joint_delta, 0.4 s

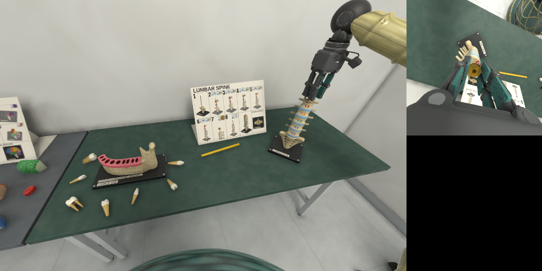R joints 128 69 75 99 -73 -108 -160, 654 -494 323, 0 0 -100, -19 98 0, 24. Torso joints 503. Base. Head -6 40. Camera 135 -10 581, 76 -8 -65, -10 -99 0

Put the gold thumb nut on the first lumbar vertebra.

R497504496505497506500476 B500500500
